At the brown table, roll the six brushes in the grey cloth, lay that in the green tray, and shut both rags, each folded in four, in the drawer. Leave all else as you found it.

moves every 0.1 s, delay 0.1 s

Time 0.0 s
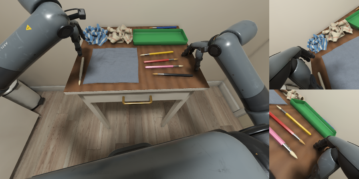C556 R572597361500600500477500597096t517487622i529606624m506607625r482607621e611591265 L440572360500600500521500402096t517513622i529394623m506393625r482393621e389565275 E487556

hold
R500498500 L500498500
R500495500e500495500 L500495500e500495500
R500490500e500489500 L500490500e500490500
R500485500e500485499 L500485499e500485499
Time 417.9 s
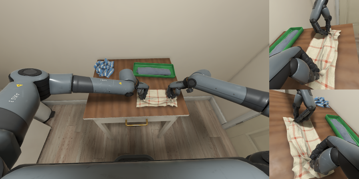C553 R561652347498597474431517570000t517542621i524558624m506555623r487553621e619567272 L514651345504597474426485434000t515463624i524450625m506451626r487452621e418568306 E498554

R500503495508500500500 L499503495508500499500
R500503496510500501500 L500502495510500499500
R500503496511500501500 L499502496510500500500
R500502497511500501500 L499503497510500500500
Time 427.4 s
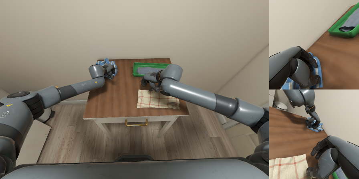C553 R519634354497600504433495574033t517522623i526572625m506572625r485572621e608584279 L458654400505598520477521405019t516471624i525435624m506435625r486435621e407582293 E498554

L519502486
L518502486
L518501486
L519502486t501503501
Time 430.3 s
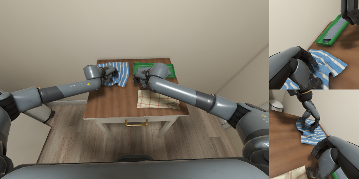C553 R507637361497600503437496578033t517522623i526572625m506572625r485572621e596590287 L463645384508598518455520413033t516478624i526429625m506428625r485429621e395574287 E498554

R467509520500504500500 L474500504499511500500
R469509519500503500500 L477500504499510500500
R471508517501503500500 L479501503499509500500
R473507517501503500500e470500513 L480501503499508500500e522452526
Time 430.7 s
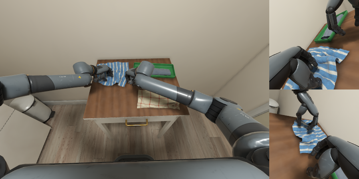C553 R492642371498600503442497581033t517522623i526572625m506572625r485572621e581593295 L451646386511598515440519422033t516478624i526429625m506428625r485429621e394560292 E498554

R474508516500503500500e470498513 L477500504500508500500e527460524
R474507516500503501500 L476499504500508501500e523476518
R475506515501503501500 L479500503499507501500e514492510
R479506512501503500500 L483501501498506501500e507501505
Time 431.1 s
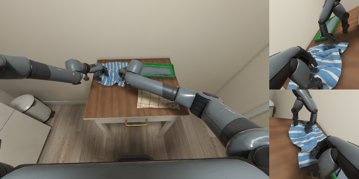C553 R480645378498600503446497584033t517522623i526572625m506572625r485572621e567593300 L441645388513598514431519430033t516478624i526429625m506428625r485429621e403544301 E498554

R486504508 L488502500499505500500e502504501
R493501505 L494501500500503500500e500504500
R498501501 L498501499e500502500
Le500500500
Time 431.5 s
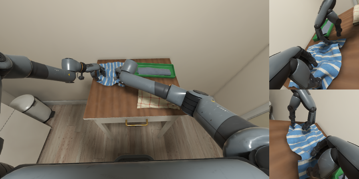C553 R475647382498600503448496585033t517522623i526572625m506572625r485572621e559592302 L437645388513598512427518434033t516478624i526429625m506428625r485429621e405545302 E498554

hold
R500500500
hold
hold
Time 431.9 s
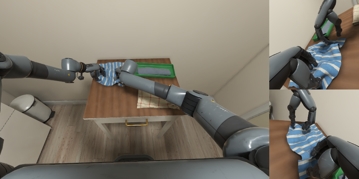C553 R475647382498600503448496585033t517522623i526572625m506572625r485572621e558592302 L437645388513598512427518434033t516478624i526429625m506428625r485429621e405545302 E498554

R500501500502500501500 L501502500500500499500
R500503499505500503500e502504498 L500504501502500498500e495511497
R501507498509500505500 L499508502504501496500e492520494
R502510497512500508500 L497511503505500494500e492526494
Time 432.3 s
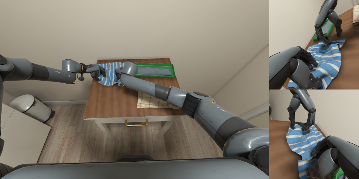C553 R474648382495599509448490585033t517522623i526572625m506572625r485572621e559593301 L437647389515598514427521435033t516478624i526429625m506428625r485429621e404547302 E498554

R502512496512500508500 L497513503505500494500e496525495
R501510497511500507500 L498511503505500494500e499521496
R501508498509500505500 L499508502504500496500
R501505498506500504500 L499506501503500498500
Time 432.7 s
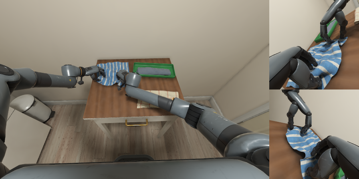C553 R475652381485596525450471581033t517522623i526572625m506572625r485572621e563601293 L436652390524595520429531437033t516478624i526429625m506428625r485429621e402557300 E498554

R501502499503500502500
R501502500 L500501500500500499500
hold
R500500500
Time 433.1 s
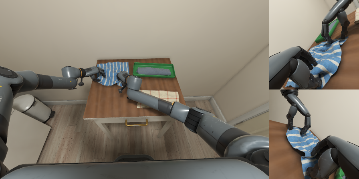C553 R475653381482594529451466580033t517522623i526572625m506572625r485572621e563604290 L436653391526594522430534438033t516478624i526429625m506428625r485429621e402559299 E498554

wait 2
R500501500 L500501500
hold
R500501500 L500501500
R500502500 L500502500
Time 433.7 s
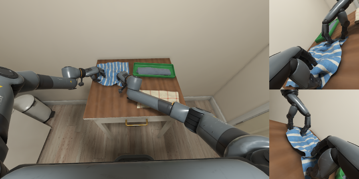C553 R475653381482594529451466580033t517522623i526572625m506572625r485572621e563604290 L436653391526594522430534437033t516478624i526429625m506428625r485429621e402560299 E498554

Lt501500500
R500502500 Lt501500499
hold
hold
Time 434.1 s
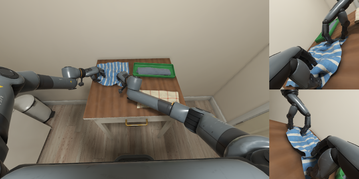C553 R475653381482594529450466580033t517523623i526572625m506572625r485572621e563604290 L436653391526594522430534437032t517478624i526429625m506428625r485429621e403560300 E498554

Lt500501500
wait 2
R501502500 L500500499
R502502499t500498501 L499501496
R503502496500499500500 L499501493
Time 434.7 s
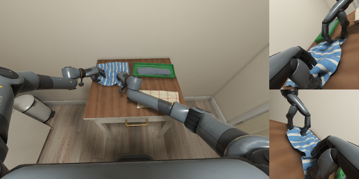C553 R475653381482594529450466580032t517523623i526572625m506572625r485572621e563604290 L436653390526594522430534438032t517477623i526429625m506428625r485429621e402560299 E498554

R505502494500497499500 L497501488500499501500t500502501
R507502492499496499500 L497501484499499502500
R508502490499496499500t499496501 L497501482
R508502490499495499500t499496500 L497501481499499501500t500503501
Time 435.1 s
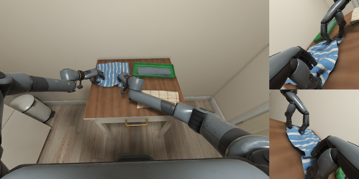C553 R476653378482594528447467578031t517524624i526572625m506572625r485572621e567604290 L435653386524595522430533437031t517476623i526429625m506428625r485429621e398557296 E498554

R508502490498495499500t499495500 L496502481t500503501
R508502490498496499500 L497502481499499501500
R508502490499496499500 L497502481
R508503490499495499500 L496501481499500501500t500505501
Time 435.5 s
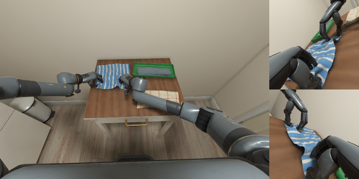C553 R480654373481595525441469575033t516522624i526572625m506572625r485572621e573602290 L434653376522595521430530435031t517477624i526429625m506428625r485429621e391555290 E498554

R508502490498495499500 L496502481498499501500t500505500
R508502490498496499500 L497502482
R506502492499497500500t500496501 L497502485
R505502494499497500500 L497501488499500501500
